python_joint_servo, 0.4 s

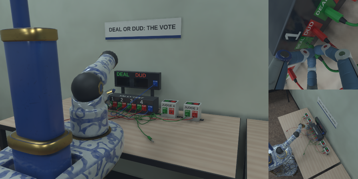R joints -14 73 40 67 77 -46 96, 710 335 50, 68 0 -73, -73 -2 -68, 3, tips 0 -5 141, 11 3 144, -11 3 144. Torso joints 506. Base. Camera -576 -497 489, 88 43 -21, 43 -90 -2
arm.servo_j([-0.249, 1.282, 0.700, 1.167, 1.339, -0.800, 1.667])
arm.gripper.move(0.003)
arm.move_thumb(0.000, -0.005, 0.141)
arm.move_index(0.011, 0.003, 0.144)
arm.move_middle(-0.011, 0.003, 0.144)
torso.move(0.506)
base.move(0.000, 0.000, 0.000)

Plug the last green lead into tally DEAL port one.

arm.servo_j([-0.251, 1.277, 0.693, 1.181, 1.319, -0.799, 1.694])
arm.gripper.move(0.023)
arm.move_thumb(0.000, -0.020, 0.146)
arm.move_index(0.018, 0.011, 0.147)
arm.move_middle(-0.018, 0.010, 0.146)
